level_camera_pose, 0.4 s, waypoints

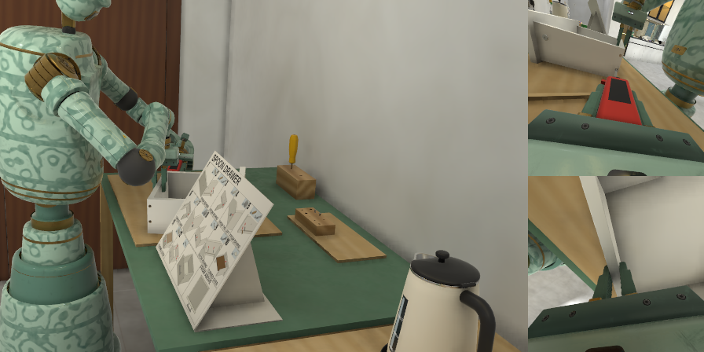R -274 548 1673, 4 100 -2, 100 -4 0, 14. L -272 582 1958, 0 13 -99, -100 -1 0, 42. Base. Camera 644, 2 28 96, 100 -7 0
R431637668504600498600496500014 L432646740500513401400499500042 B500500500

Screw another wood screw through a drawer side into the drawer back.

R431638671504600500600496500001 L432646736500512401400499500032
